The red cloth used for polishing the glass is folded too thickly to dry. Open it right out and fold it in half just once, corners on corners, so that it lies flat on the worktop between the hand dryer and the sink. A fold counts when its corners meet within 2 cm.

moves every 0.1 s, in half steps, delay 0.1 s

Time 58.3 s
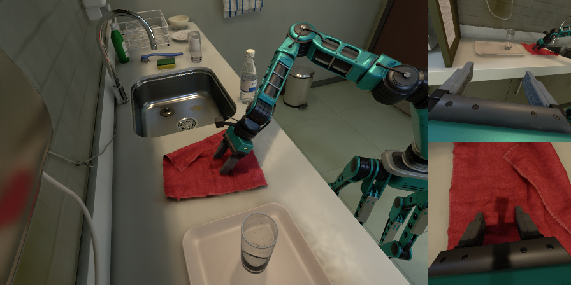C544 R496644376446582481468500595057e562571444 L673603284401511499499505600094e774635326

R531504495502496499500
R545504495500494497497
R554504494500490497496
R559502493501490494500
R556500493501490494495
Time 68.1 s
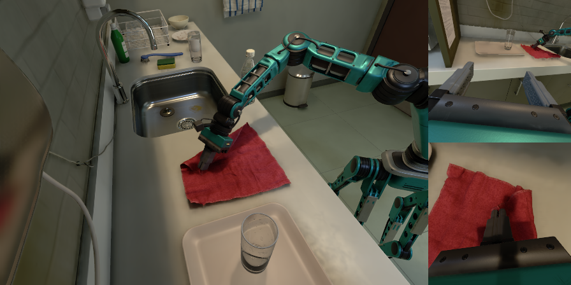C544 R481644374457580459429497570002e559576441 L673603283401511499499505600094e774635326

R492468510
R496482505
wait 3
R500500500
hold
hold
R490476514500506500500
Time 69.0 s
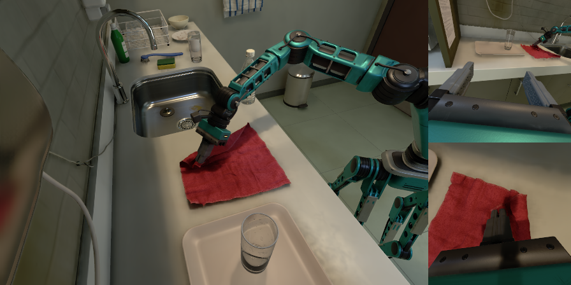C544 R480638376457580458429498570002e560576442 L673603284401511499499505600094e774635326

R479450529497512500500
R474436540496514501500e513496515
R471434542496516501500e511496512
R466438548497516500500e506496505
R460452555498516501500
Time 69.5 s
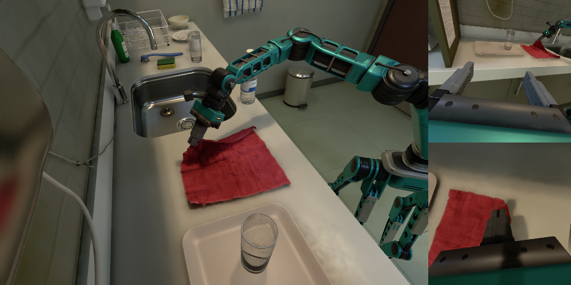C544 R474626383452579461436499577002e562574445 L673603284401511499499505600094e774635326

R458486559500518503500
R458522559500520503500
R462548554500518503500
R467556547500516503500
R474552540498514501500
